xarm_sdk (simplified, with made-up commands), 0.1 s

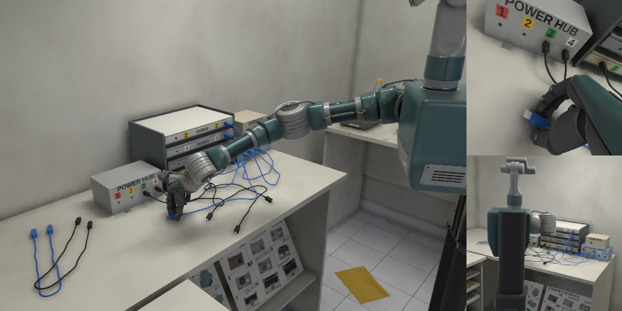R 738 -27 16, 13 12 -98, 68 -73 0, 25, tips 15 27 125, 23 66 125, 6 66 125, -10 41 66, -21 39 59. Base. Camera 307 927 639, 22 -90 -38, -97 -24 -1
arm.set_servo_cartesian([737.7, -27.4, 16.2, -180.0, -10.4, 42.9])
arm.set_gripper_position(217)
arm.move_thumb(14.7, 26.7, 124.8)
arm.move_index(23.2, 66.1, 125.2)
arm.move_middle(6.3, 66.3, 125.0)
arm.move_ring(-9.6, 40.6, 65.6)
arm.move_little(-21.4, 38.9, 59.2)
base.move(0.0, 0.0, 0.0)

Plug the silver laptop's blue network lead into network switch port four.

arm.set_servo_cartesian([738.4, -27.3, 14.4, -179.8, -10.3, 42.9])
arm.set_gripper_position(129)
arm.move_thumb(14.7, 32.6, 123.8)
arm.move_index(23.2, 62.1, 125.2)
arm.move_middle(6.3, 62.4, 125.0)
arm.move_ring(-9.7, 40.7, 65.4)
arm.move_little(-21.0, 38.8, 59.3)
base.move(0.1, 0.0, 0.0)
